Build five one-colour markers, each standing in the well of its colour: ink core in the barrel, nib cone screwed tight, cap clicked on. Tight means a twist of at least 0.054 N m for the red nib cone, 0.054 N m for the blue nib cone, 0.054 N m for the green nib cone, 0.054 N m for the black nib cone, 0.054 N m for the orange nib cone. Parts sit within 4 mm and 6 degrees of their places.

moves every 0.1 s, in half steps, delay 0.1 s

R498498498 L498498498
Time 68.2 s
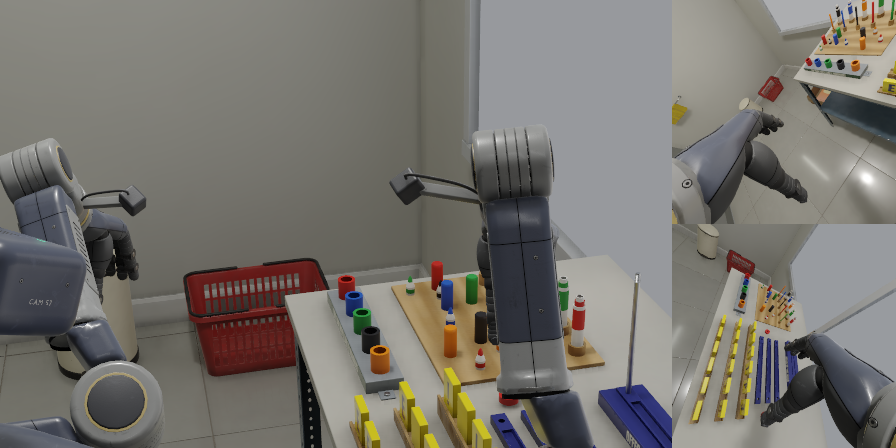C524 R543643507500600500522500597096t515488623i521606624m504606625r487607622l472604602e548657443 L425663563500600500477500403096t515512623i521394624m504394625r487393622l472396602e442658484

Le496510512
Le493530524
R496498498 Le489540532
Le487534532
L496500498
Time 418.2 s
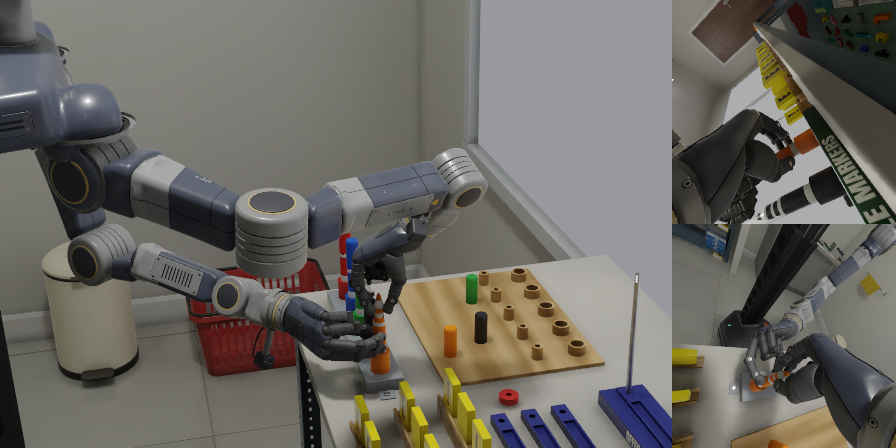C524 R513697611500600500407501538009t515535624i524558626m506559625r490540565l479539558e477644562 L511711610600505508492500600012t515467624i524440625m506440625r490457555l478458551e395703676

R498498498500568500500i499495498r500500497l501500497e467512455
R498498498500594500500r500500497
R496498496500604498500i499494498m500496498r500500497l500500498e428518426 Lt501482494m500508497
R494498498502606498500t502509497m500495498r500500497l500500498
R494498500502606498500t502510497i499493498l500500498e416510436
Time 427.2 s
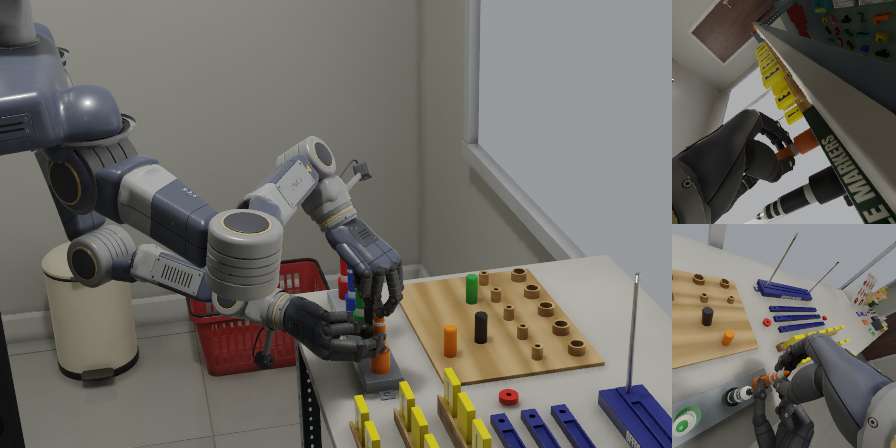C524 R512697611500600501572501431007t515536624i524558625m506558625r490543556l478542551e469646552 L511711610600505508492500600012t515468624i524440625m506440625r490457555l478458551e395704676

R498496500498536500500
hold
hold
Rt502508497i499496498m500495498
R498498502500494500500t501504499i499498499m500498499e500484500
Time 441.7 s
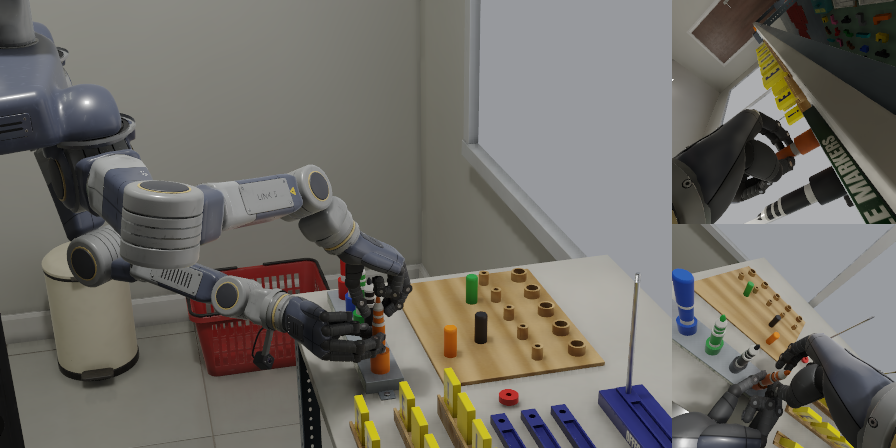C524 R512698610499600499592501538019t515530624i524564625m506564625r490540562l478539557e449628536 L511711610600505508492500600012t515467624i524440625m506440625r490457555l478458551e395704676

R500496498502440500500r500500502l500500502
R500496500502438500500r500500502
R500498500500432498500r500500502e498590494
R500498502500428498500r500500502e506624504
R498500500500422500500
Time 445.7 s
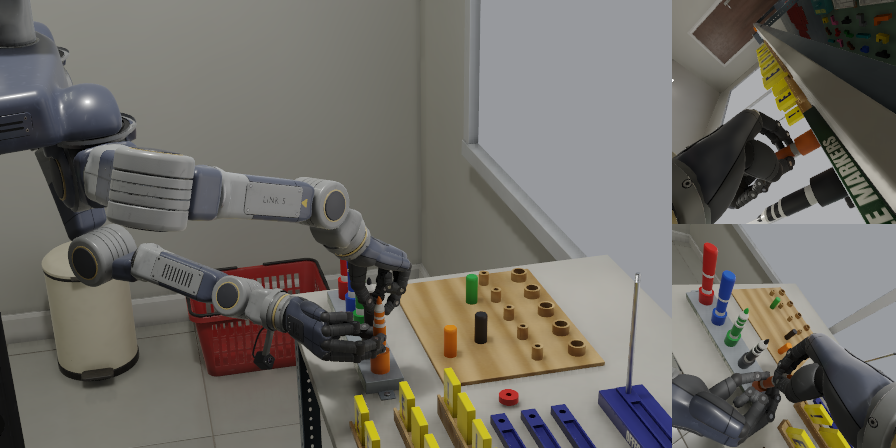C524 R512698611500600500581500558000t520542622i522549623m505558626r490541557l478541551e446617537 L511711609600505507493500600012t514467624i524440625m506439625r490457555l478458551e395703676

R500500496498564500500t497510496r499501499
R498500496498572500500t497508497i499495498m499490496r500501499
R498500494498584500500t498505498i499496499m500491496r500502499
R498500494498590500500t498503499i499497499m500491496e571528544
R496500496496592500500t498502499i499497499m499492496
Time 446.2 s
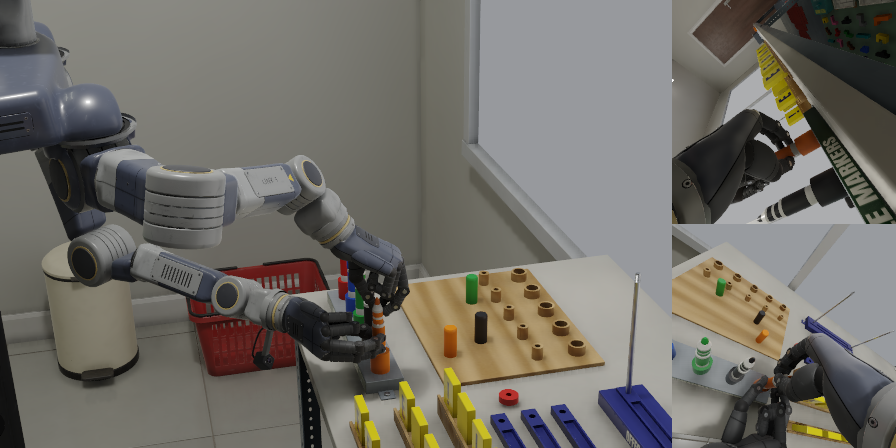C524 R512697612500600502600500495000t518542622i523552625m507560627r490543556l478541551e454624540 L511711610600505507493500600012t514467624i524440625m506439625r490457555l478458551e395703676

R496500496496594502500t498501500i500498499m499492497e582522568
R496500496498594502500t498501500i500499500
R494500498496574502500
R492500498496538502500m499492497
Rt498502499m499493497r500499501
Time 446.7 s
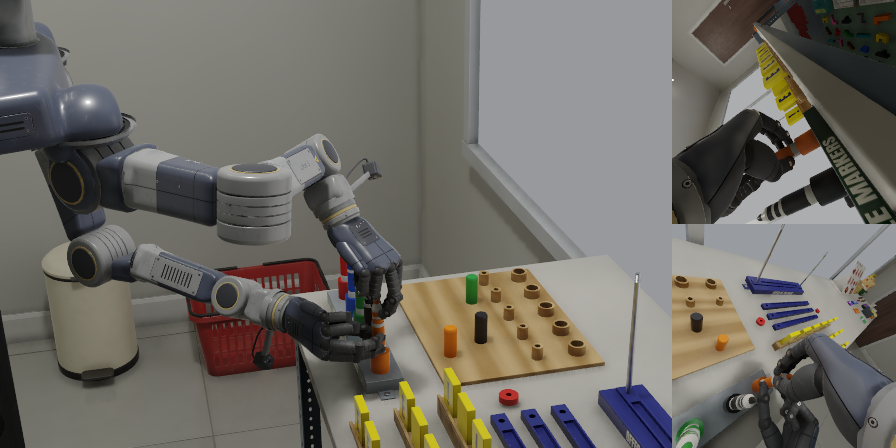C524 R513697611501600501569500427003t518538624i523552625m507561627r490543556l478541551e473631556 L511711610600505507493500600012t515467624i524440625m506439625r490457555l478458551e394704676

Rt498501500i500501500r500499502l501500501
Rt498500500m499494498r500499503l501499502
R498498502500500500500r500499503l501499503
Ri500501500m500495498
Rr500499502l500500502
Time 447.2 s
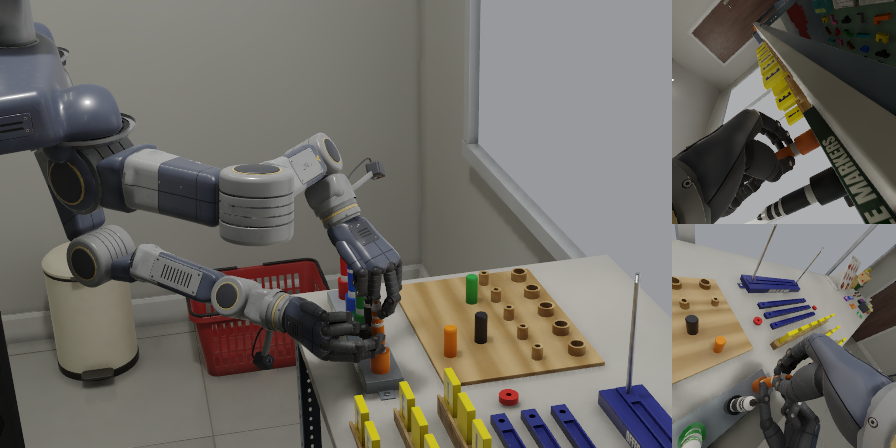C524 R513697611502600501567500426005t518536624i523552625m506560627r490542559l479540554e474631557 L511711610600505508492500600012t515467624i524440625m506440625r490457555l478458551e394704676

Lt503483494i498510496
Rt498504498
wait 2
Rt498507498i500499499m500495498 Le500498494
R496498500t499511497i499497499m499493497r500501498l500500498
Rt499513496i499496499m499491497r500501497
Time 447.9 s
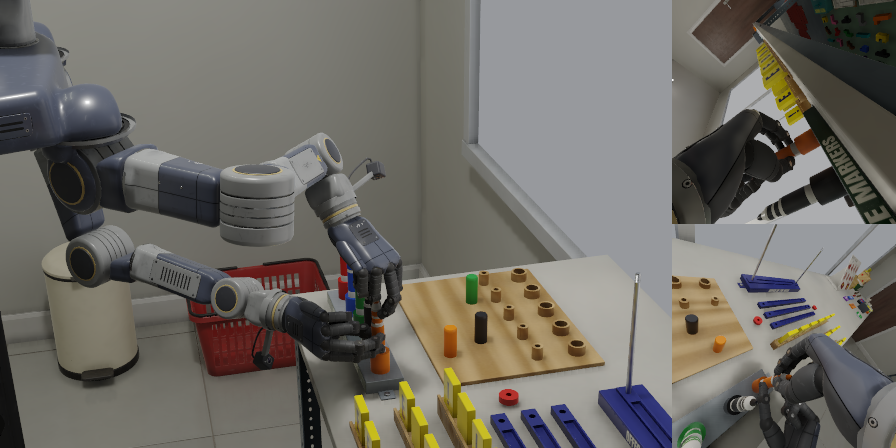C524 R513697611501600501567500426004t518537623i523552624m507560627r490541561l478540555e474632557 L511711610600505508492500600012t515467624i524440625m506440625r490457555l478458551e394704676

Rm499491496l500501498 Le498498492
Rt498510496r500501498l500501498
Rt498508497i500499500r500501498
Rt498507498 Le498498492
Rt498506498i500501500m500492497l500500499
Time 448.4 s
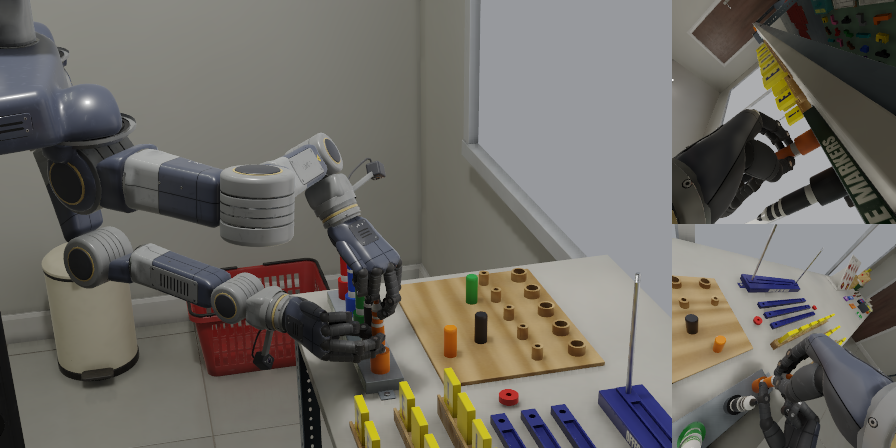C524 R513697611501600501567500426001t518539623i522550624m506560627r490543557l478542552e474632557 L511711610600505508492500600012t515467624i524440625m506440625r490457555l478458551e393703675

Rt497505498m500493497
Rt497504499i501502500m500494498 Le498498490
Rt497503499l501500501
Rt498506498r500500501 Le498496488
Le496494486
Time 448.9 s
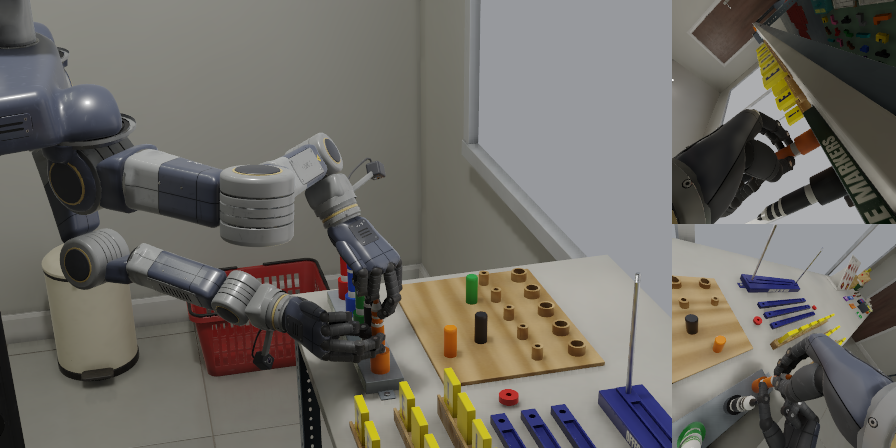C524 R513697611501600501567500426004t518537624i523552624m507560627r490543556l478541551e474632557 L511711610600505508492500600012t515467624i524440625m506440625r490457555l478458551e392703673

Rt498504498m500495498 Lt502486496i498508498m500508497e496496486
R496500500498498500500t499501500m500498499r500500499 L498498502500502500500t501495499i499503499m500503499
R494500500498494502500t500499500m500501500 Lt500501500i500499500m500499500
R494498500498482502500t500498500i500502500m500502500 L498498502500502500500t500502500i501498500m500498500
R496494500500470500500t499496500i500504500m500503500 Lt500503500i500497500m500497500
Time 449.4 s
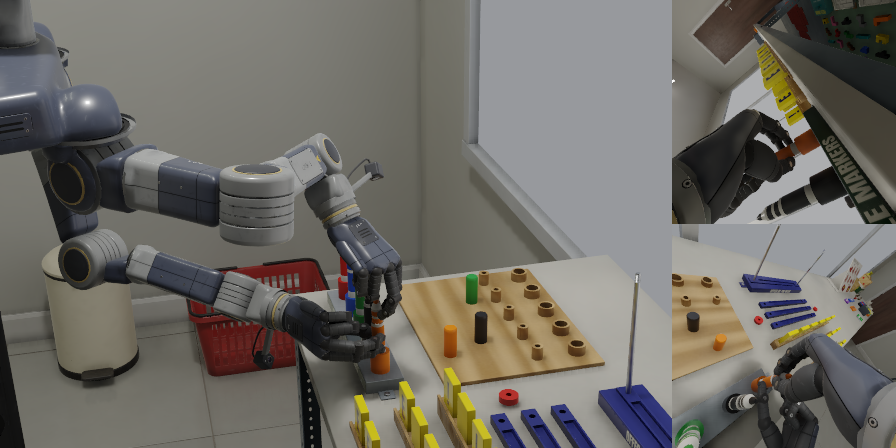C524 R513697611500600500570500429005t519537624i524552624m507561627r490543557l478541552e474631557 L511711610600505507493500600015t515469624i524438625m506438625r490457555l478458551e392703672

R496486500500452500500t499495500i500505500m500504499e465476461 L496498500500504500500t500504500i500496500m500496500
R496476500500436500500t498488501i500514501m500509499r500500503l500499502e448468449 L492498500t500507500i500492500m500492500r500501502l500501501
R498470500500426500500t498489501i500515501m499509499r500499504l501497503e434470444 L472496501r500502506l500502505
R498468504500424500500t498492500m499506499l501498504e428476442 L448496496500498498500i500496500m500496500r500502504l500502504
R509480522502444500500t498497500r500498504l501498503e467490477 L430494496t500502500r500501506l501501506
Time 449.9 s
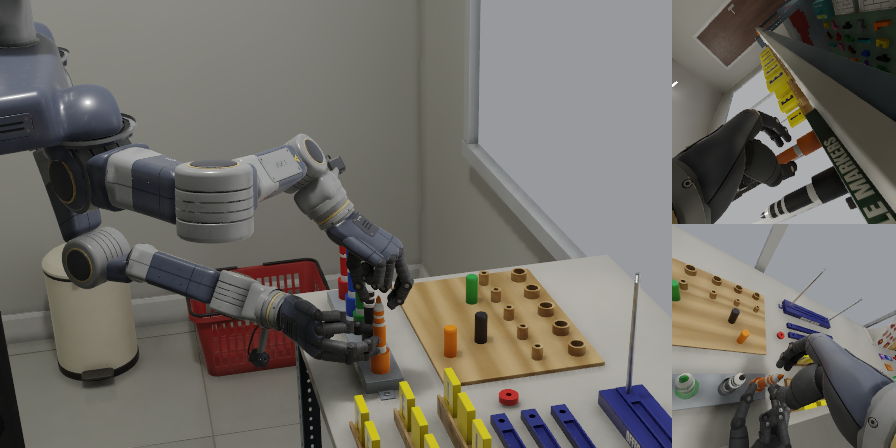C524 R513692611500600499597500477030t517524625i524568625m506571626r490542560l479539554e463625546 L507711610600506505495500600031t515476624i524430625m506430625r490458559l478460554e392705677

R525498541502470500500i500502501r500498504l500500502 L420494502500496500500r500501505
R546514565500478500500t499499500i500501500l500500502 L427496526r500501505l501500504
R556522582500476498500i500501500m500499500r500500502 L435496542500498500500r500500502
R559526588500474498500r500500502l500500502e562524560 L449494546r500500501
R559526586500474500500e558522564 L459494537
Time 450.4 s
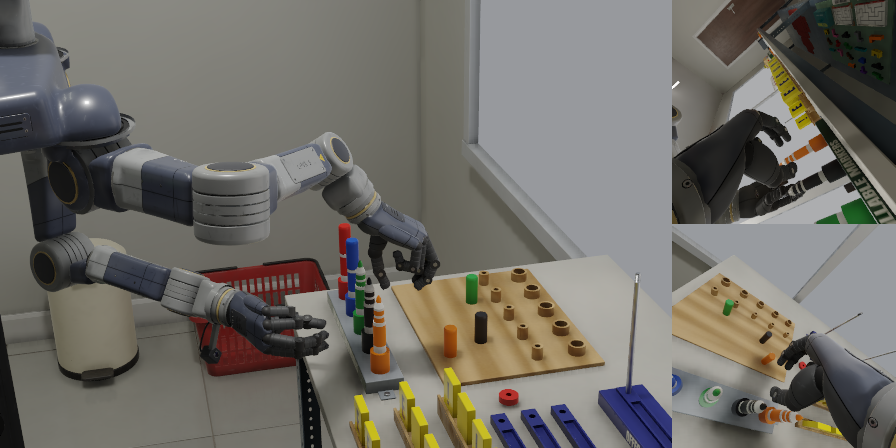C524 R524694627500600500600500509035t515522624i524571625m506572625r491540564l479539558e467628550 L488710615600506507493500600033t515477624i524430625m506429625r490460565l479461559e376709684

R558526584500474500500e552526567 L477496523
R556528584500474498500e546528569
R558528584502474498500e542530573 L498498500
R558530584502474498500e538532577
R559530586500474498500e532534581
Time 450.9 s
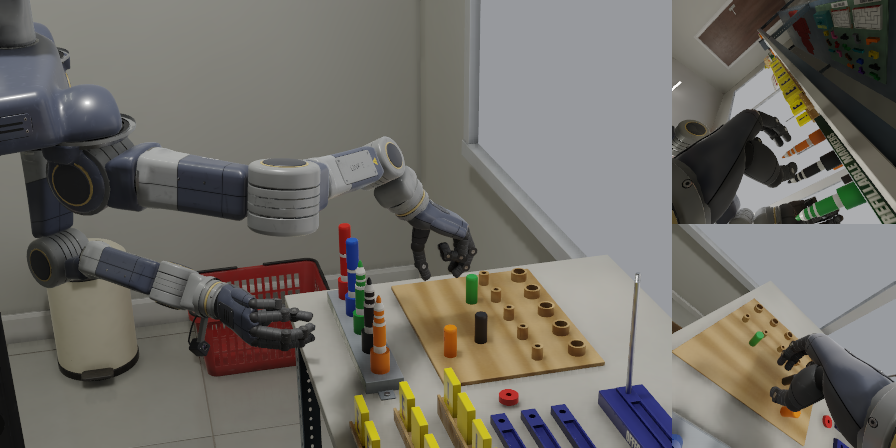C524 R541703650500600500594500534035t515522624i524572625m506571625r491540566l479539559e482634569 L484709619600505507493500600033t515477624i524430625m506429625r490460566l479461559e372711691

R554532584500476500500e527538585
R544530567502480500500e518534573
R531526545502486498500
R517514526500492498500
R504504510 L496500498
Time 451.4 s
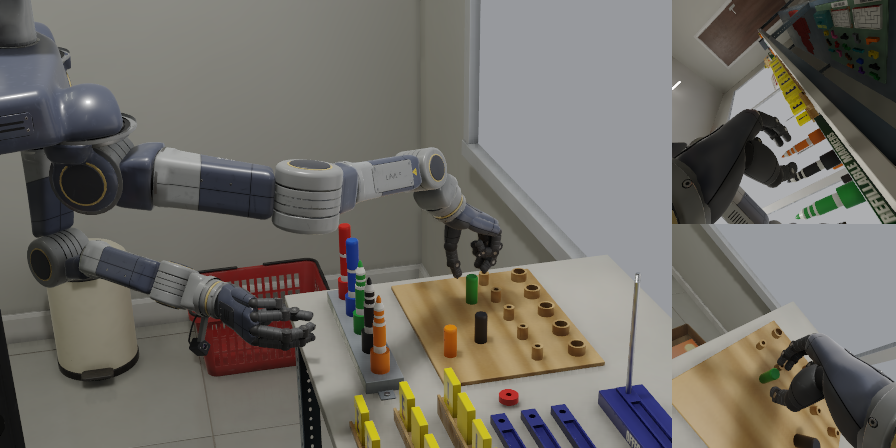C524 R554711668500600500586500551035t515522624i524572625m506571625r491540566l479539559e488643589 L484709619600505507493500600033t515477624i524430625m506429625r490460566l479461559e372711691

hold
hold
hold
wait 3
L498502502
hold
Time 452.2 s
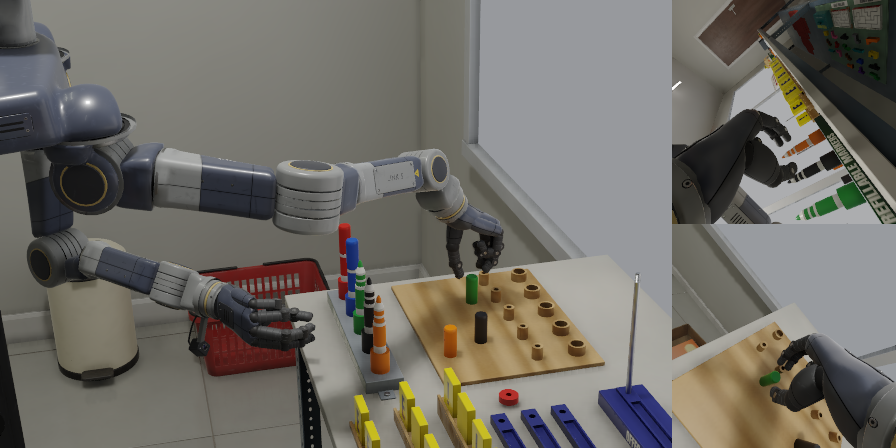C524 R554711668500600500586500552035t515522624i524572625m506571625r491540566l479539559e488644591 L484710619600505507493500600033t515477624i524430625m506429625r490460566l479461559e372711691

hold
hold
R498508502t500505500i500496500m500495500
R498518504
R496524502t500505500i500495500m500495500
R496524502t500504500i500495500m500495500
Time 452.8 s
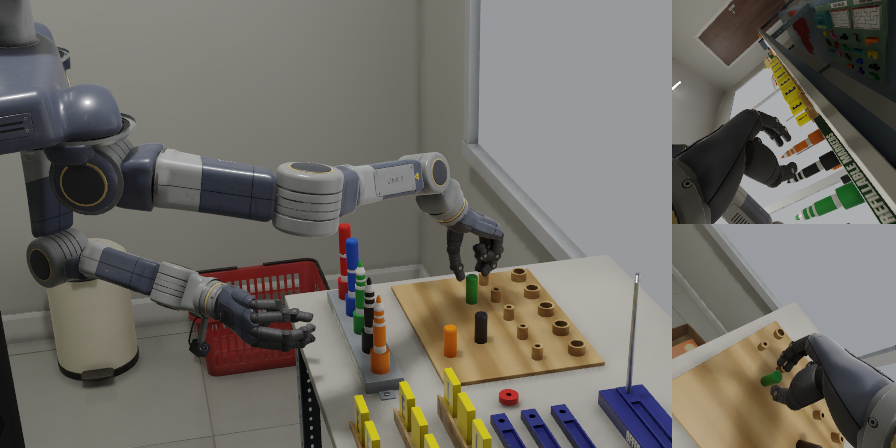C524 R555713669500600500586500552028t515525624i524569625m506568625r491540566l479539559e488645592 L484710619600505507493500600033t515477624i524430625m506429625r490460566l479461559e372711691

R496518502502500500500t500504500i500495500m500495500
R496512502t500504500i500495500m500495500
R498504500t500504500i500495500m500495500
R498500500t500504500i500495500m500495500
Rt500501500i500499500m500499500
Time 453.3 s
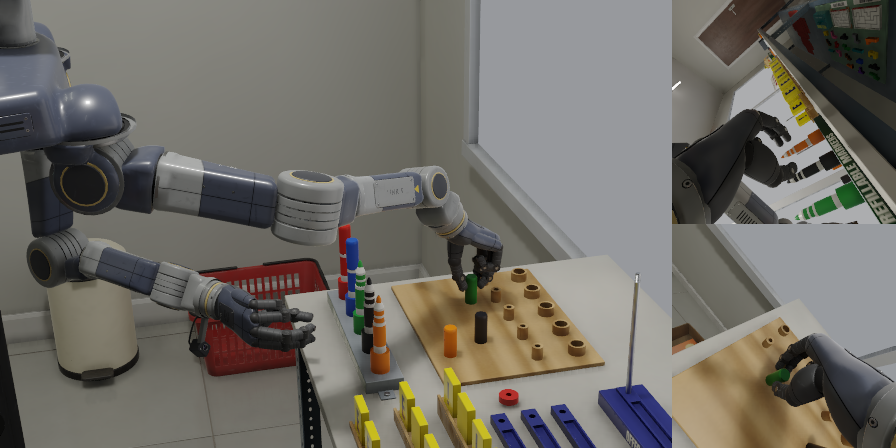C524 R554718669500600501586500552016t515531625i524561625m506561626r491540566l479539559e488648592 L484710619600505507493500600033t515477624i524430625m506429625r490460566l479461559e372711691

Rt500506498i500498499m500498498
Rt501512496i499496498m500495497r499500498l500501498
Rt501515495i499494498m500493497r500500497l501500497
R496494500r500500497l501501497
R490474496i499493498r500500497l501501497
R480452491m500492497r500500497e499468474
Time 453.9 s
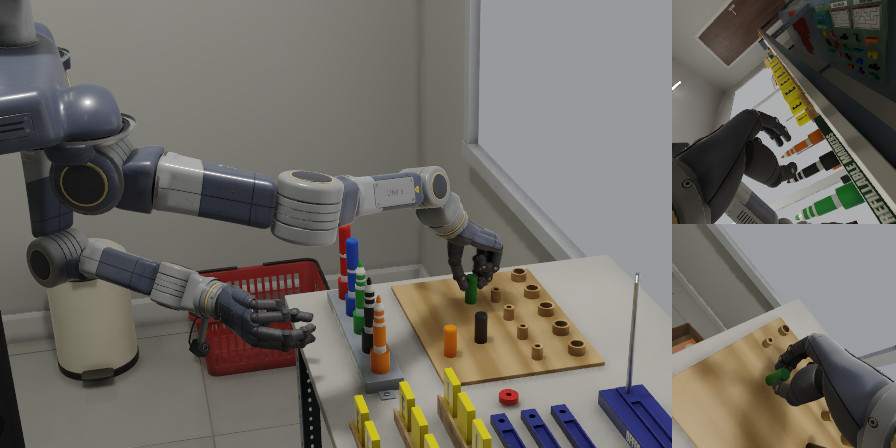C524 R554718669500600500586500552013t516533624i524561625m506560625r490540563l479539556e488648592 L484710619600505507493500600033t515477624i524430625m506429625r490460566l479461559e372711691

R459438477500500498500r500500497l500500498e497456454
R439434466e488454434
R427436460r500501497l500500498e482456432
R423438458e476456433
R421440456498500500500e472458435
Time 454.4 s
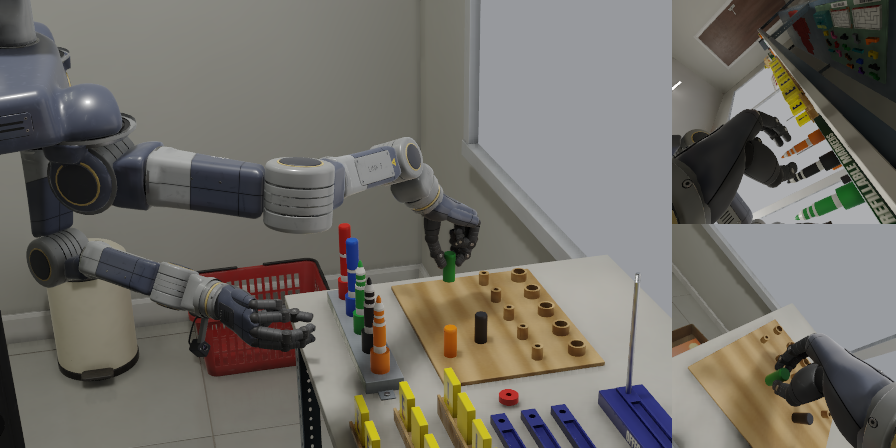C524 R542703662501600501586499552013t516532624i524560625m507560625r491540559l479540553e485637577 L484710619600505507493500600033t515477624i524430625m506429625r490460566l479461559e372711691

R421442456r499501499l500501499e468460439
R421444456e464458443
R419446454e458460441
R419450454r500501499l500501499e454464443
R421456458e456488447
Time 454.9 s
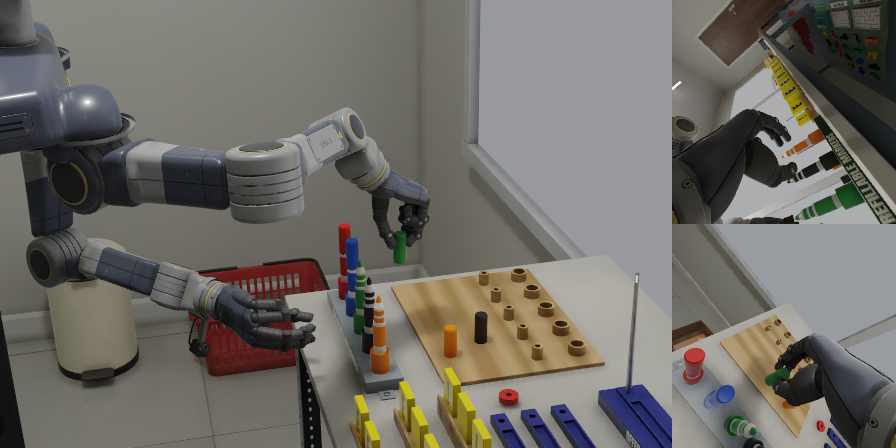C524 R521687649502600500586499552013t516532624i524560625m507560625r490541557l478541552e475625560 L484710619600505507493500600033t515477624i524430625m506429625r490460566l479461559e372711691

R439476468500500500500e467514459
R461494479e479518475
R480500491e490508488
R490500498e496502494
Re500502500
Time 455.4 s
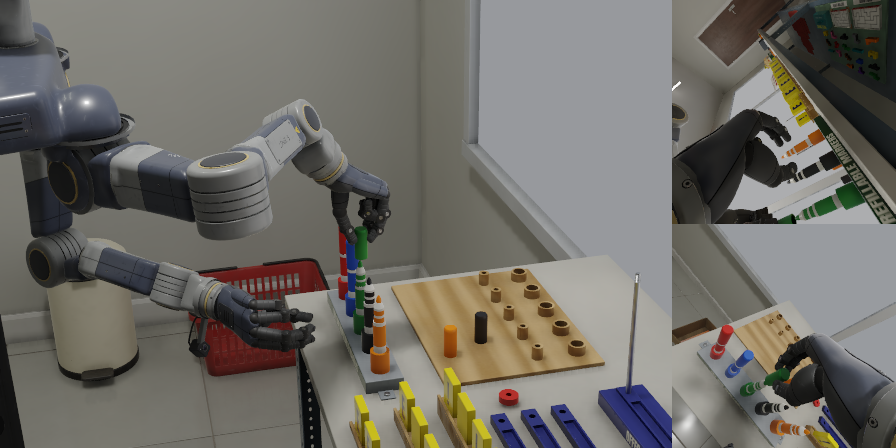C524 R507682641502600500586498552013t516532624i524560625m507560625r490542556l478542551e467625550 L484710619600505507493500600033t515477624i524430625m506429625r490460566l479461559e372711691

hold
hold
R496508498500500498500
R494520498502500494500
R494528500
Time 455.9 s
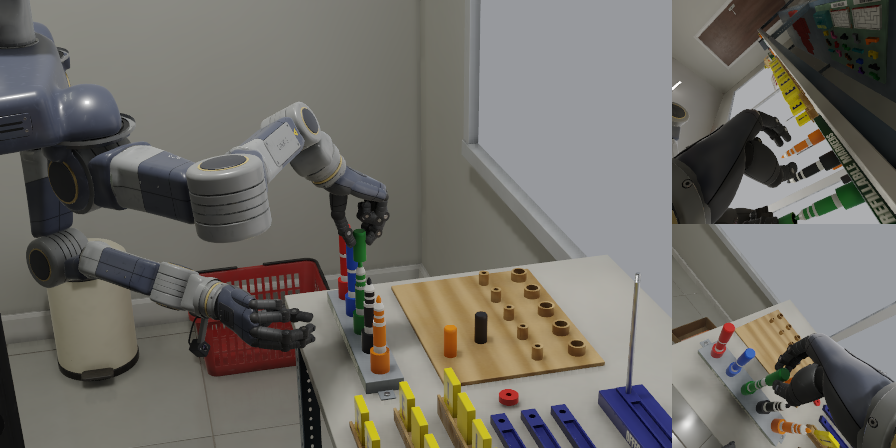C524 R506683641503600500586497552013t516532624i524560625m507560625r490542556l478542551e467626550 L484710619600505507493500600033t515477624i524430625m506429625r490460566l479461559e372711691

R496530500
R496530502
R496526502
R496522502
R498518500
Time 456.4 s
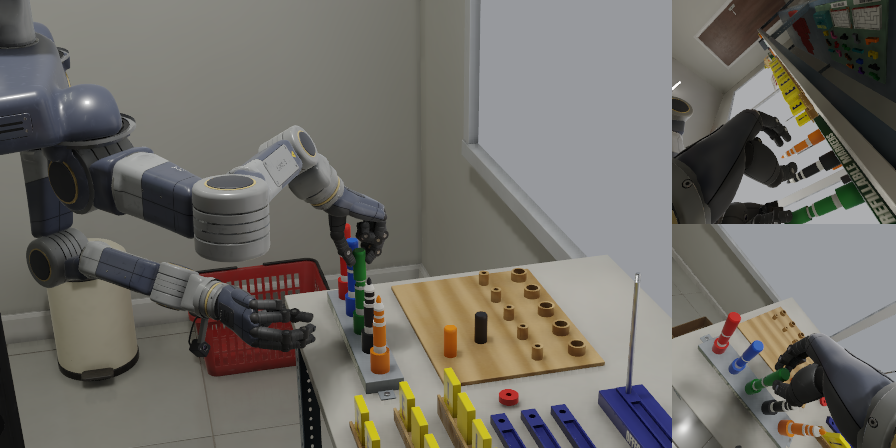C524 R506691641504600501586496552013t516532624i524560625m507560625r490542556l478542551e467632549 L484710619600505507493500600033t515477624i524430625m506429625r490460566l479461559e372711691

R498510500e500502498
hold
hold
hold
Rt501507498i499496499m499496498
Rt500499500i500499500m500499500
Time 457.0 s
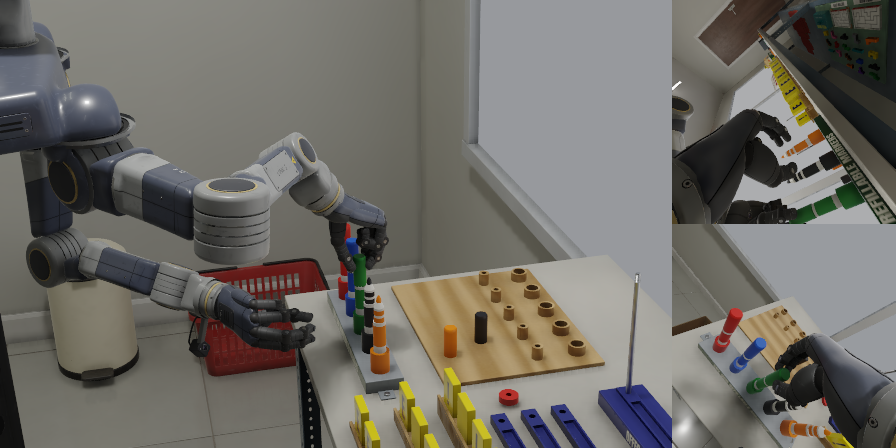C524 R506693641504600501586496552013t516532624i524560625m507560625r490542556l478542551e467633549 L484710619600505507493500600033t515477624i524430625m506429625r490460566l479461559e372711691

R498498500500502500500t500499500i500502500m500502500
R498494500500504500500t500498500i500503500m501503500
R496474502t500497500i500504500m500504500
R500456502t500492500i500508500m500509500r500499502l500499501
R518460499i500508500m500509500l501497503
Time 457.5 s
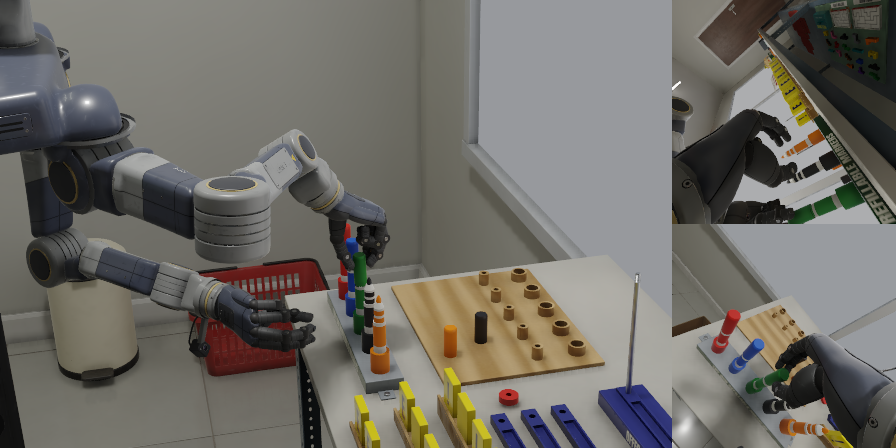C524 R506691641504600501586496550019t516529624i524563625m507563626r490542556l478542551e467632549 L484710619600505507493500600033t515477624i524430625m506429625r490460566l479461559e372711691

R542476497r500499506l500499504e502486502
R566502494500498502500t499498500r500499504l500499503e508498508
R582526492e517516518
R588538491m499500500r500500502l500500503e521528519
R586544491498500502500r500500502e523532523
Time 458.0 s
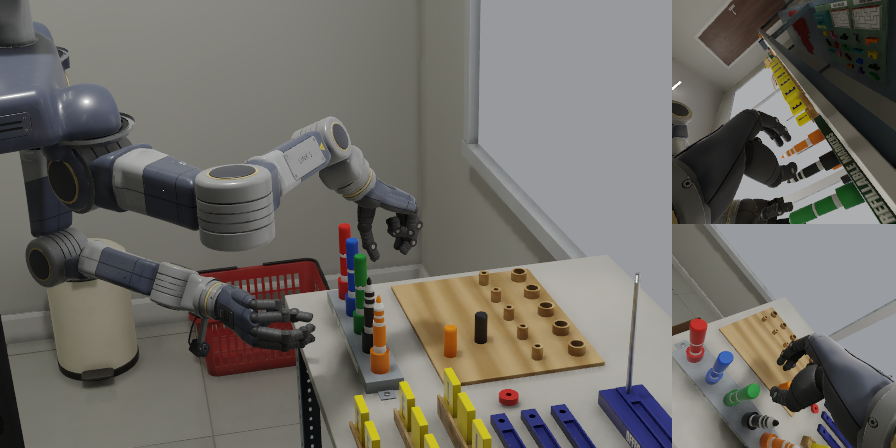C524 R520688639503600501586497551034t515522624i524571625m507572626r490540562l478540555e469630551 L484710619600505507493500600033t515477624i524430625m506429625r490460566l479461559e372710691

R584546490498498502500r500500502l500500503e525534527 L496498500
R582548490r500500502e523534529
R580552492500500500500r500500502l501500501e525536535
R576554492r500500502l501500501
R558548494500500500500
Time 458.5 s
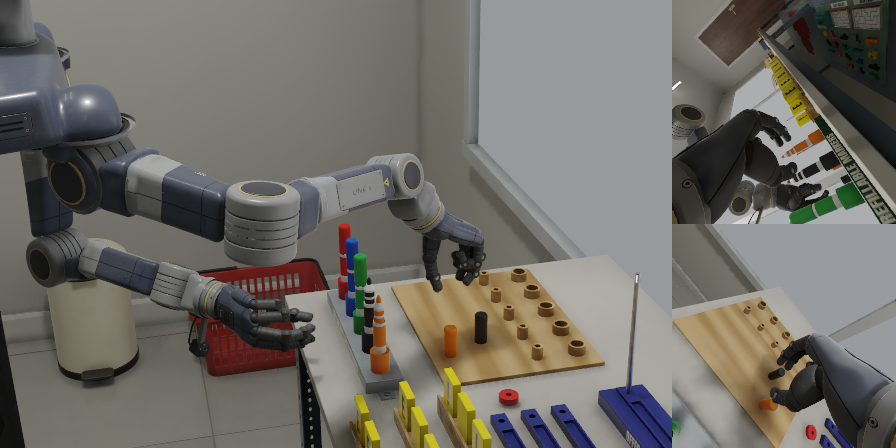C524 R544702636500600500586500552035t515522624i524571625m506572626r490540565l478540559e476639559 L484710619600505507493500600033t515477624i524430625m506429625r490460566l479461559e372711691

R536536497
R516520500
R504506500
hold
hold
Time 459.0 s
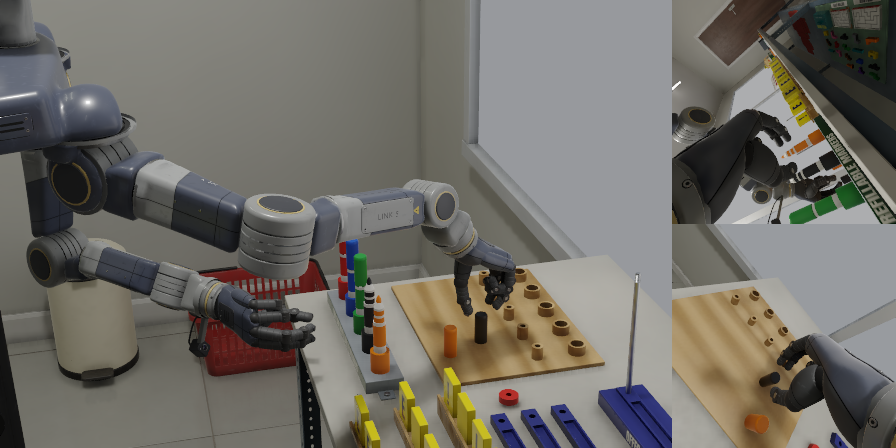C524 R554711635500600500585500552035t515522624i524571625m506572626r490540566l479540559e479646565 L484710619600505507493500600033t515477624i524430625m506429625r490460566l479461559e372711691

hold
R496510502t500505500i499494500m500494500
R496520502
R498524500i500494500m500494500
R498524500t500504500i500494500m500494500e502508506
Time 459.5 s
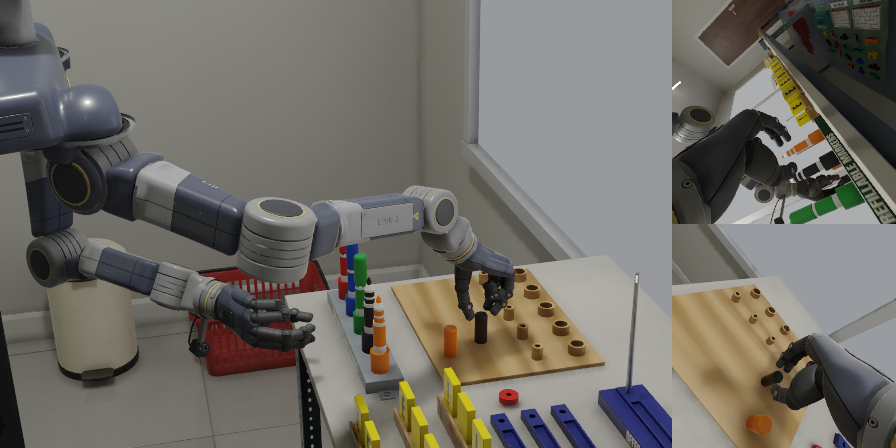C524 R554714635500600500586500552025t515526624i523566626m506567626r490540566l479540559e479647565 L484710619600505507493500600033t515477624i524430625m506429625r490460566l479461559e372711691

R498520502t500504500i500494500m500494500
R496512502t500504500i500494500m500494500
R496506502t500504500i500494500m500494500
Rt500499500i500499499m500494499
Rt501505499i499497499m500498499
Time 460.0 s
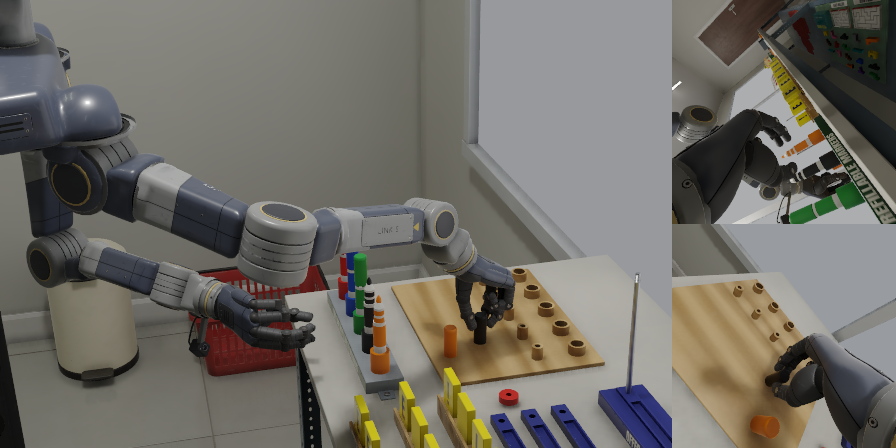C524 R554718635500600500586500552015t515529625i524559626m506559626r490540566l479540559e479649566 L484710619600505507493500600033t515477624i524430625m506429625r490460566l479461559e372711691

Rt501512496i499496498m500497497r500500497l500500498
Rt501515496i499495498m500497497
Rt501513496i499494498m500495497r500500497l501500497
R496494500t501512497i499493498m500494498r500500497
R492478498m500493498r500500497l501501498
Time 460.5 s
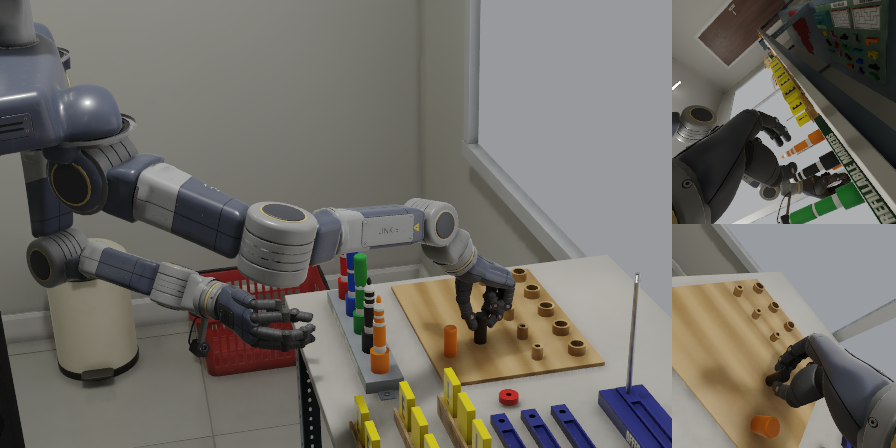C524 R554718635500600500586500552013t515531624i524559625m506559625r490540563l479540557e479649566 L484710619600505507493500600033t515477624i524430625m506429625r490460566l479461559e372711691

R484458496t501512497r500500497l500500498
R462442493t502513496r500500497l500500498
R444432490t502514496i498493498l500500498e479456459
R432432488m499493497r500501497l500501498e473452455
R426434488498500498500l500501498e471456457
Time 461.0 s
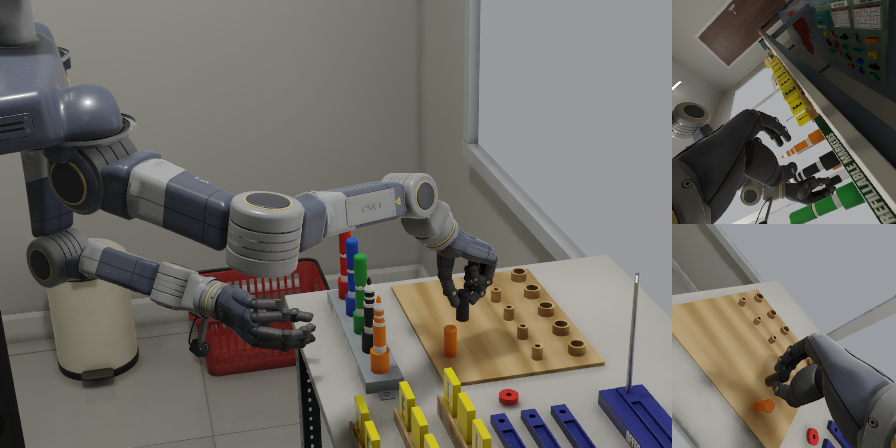C524 R545705633501600500586499552013t515531624i524558626m507558626r490540559l479540553e475642559 L484710619600505507493500600033t515477624i524430625m506429625r490460566l479461559e372711691

R426436488e465460459
R426438486i499492497r499501499l500501499e463460459
R424438486500498500500e461460463
R422440486e459462467
R422446486498500500500r500502499l500500499e459468469
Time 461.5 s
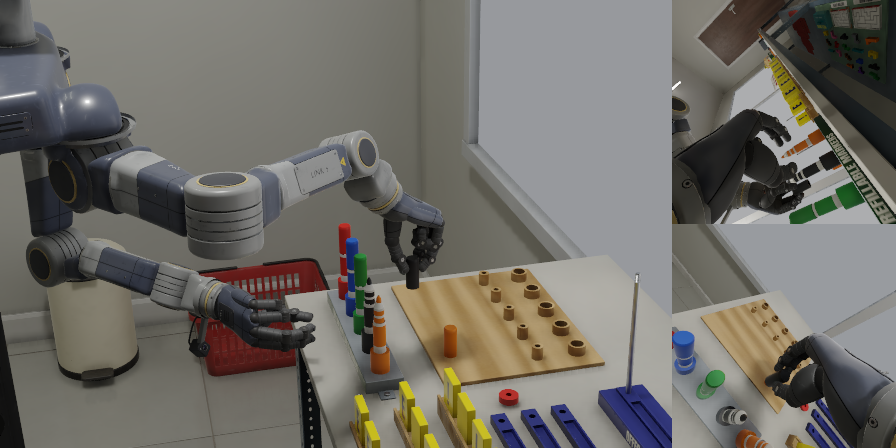C524 R525688629503600499585498552012t515531624i524558625m506558626r490541556l478542551e465631547 L484710619600505507493500600033t515477624i524430625m506429625r490460566l479461559e372710691

R426456486e459470473
R446478492500500500500
R466498495500500500500
R484504498
R492502500
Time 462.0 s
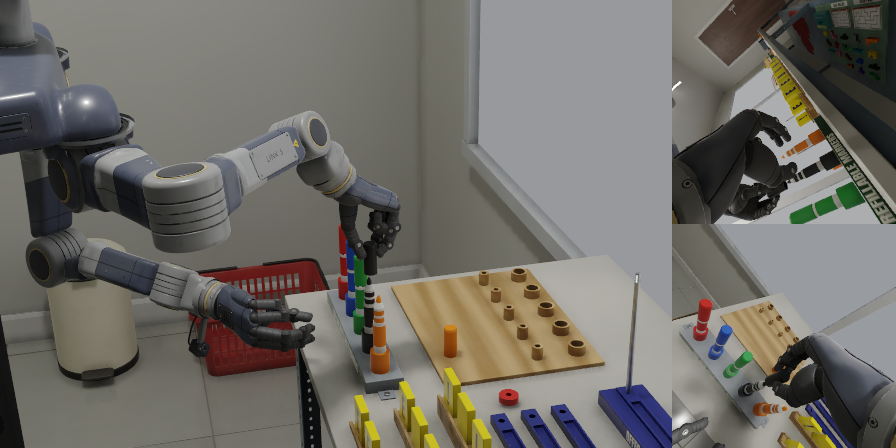C524 R510681626504600498585498552012t515531624i524558625m506558626r490543556l478542551e456625541 L484710619600505507493500600033t515477624i524430625m506429625r490460566l479461559e372711691

hold
hold
hold
R496508500502500498500
R496520500504500498500
R496528500
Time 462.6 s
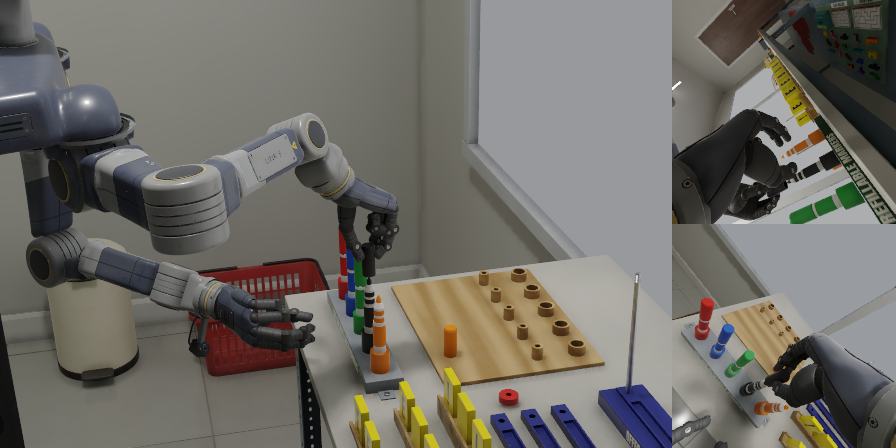C524 R510682626504600499585497552012t515531624i524558625m506558626r490543556l478542551e455626540 L484710619600505507493500600033t515477624i524430625m506429625r490460566l479461559e372711691

R496532500
R496530500500500498500e500514498
R496526500
R498522502
R498518502
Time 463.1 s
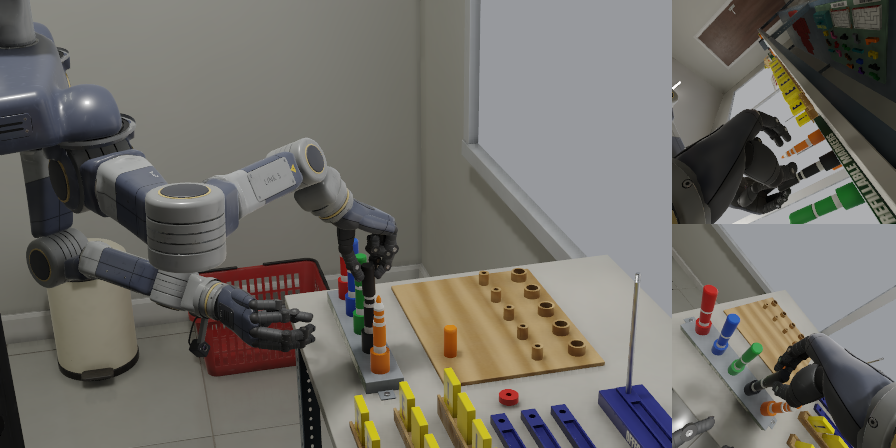C524 R509691626505600500585496552012t515531624i524558625m506558626r490543556l478542551e455631540 L484710619600505507493500600033t515477624i524430625m506429625r490460566l479461559e372711691

R498510500
hold
hold
hold
Rt501507498i499496499m500497498
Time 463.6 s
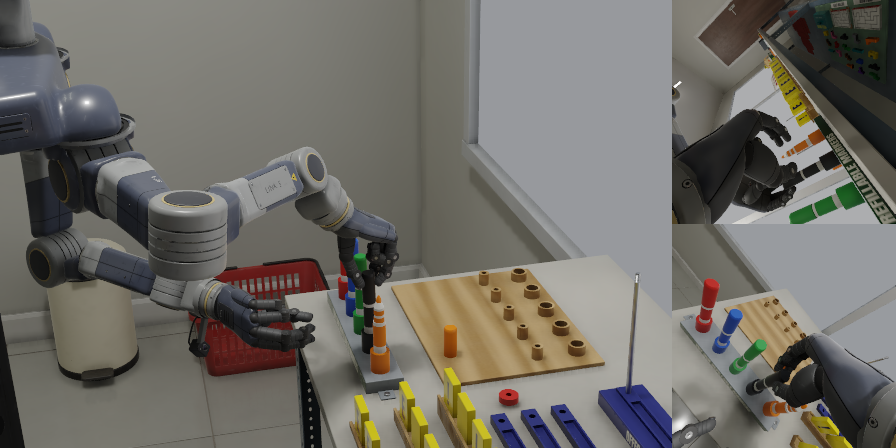C524 R510693626505600500585496552012t515531624i524558625m506558626r490543556l478542551e455633540 L484710619600505507493500600033t515477624i524430625m506429625r490460566l479461559e372711691

R498498500500502500500t499500500i500499500m500499500
R498498500500504500500t500499500i500502500m500502500
R496494502t500498500i500503500m500503500
R496476502t500497500i500504500m500504500
R500458502t500493500i500510500m500510500r500499502l500499501
R518462499500496500500t500493500i500510500m500510500r500497503l501498505
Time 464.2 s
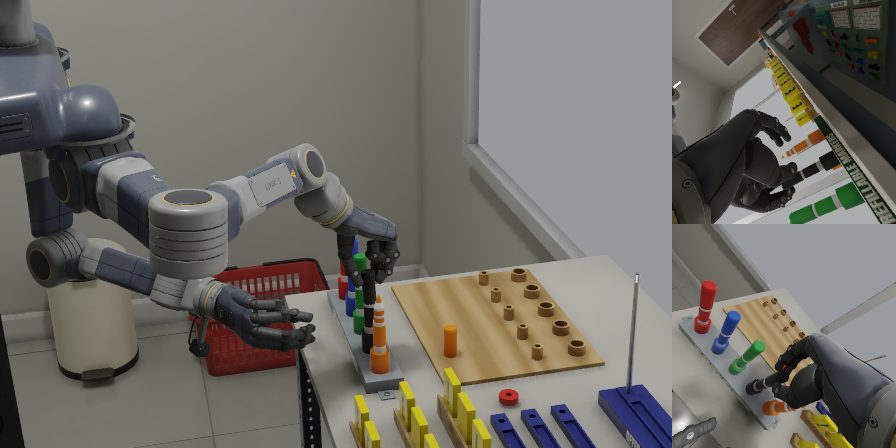C524 R510691626504600500586496550019t515528624i524561626m506561626r490543556l478542551e455632540 L484710619600505507493500600033t515477624i524430625m506429625r490460566l479461559e372711691

R542476497500490500500t500496500r500499505l501499504e508484508
R566498494500484500500r500499503l501498504e518498513
R582516494500482502500i499501500r500501505l500499504
R588528491500480502500r500499505l500499504
R588534491500480500500l500501503
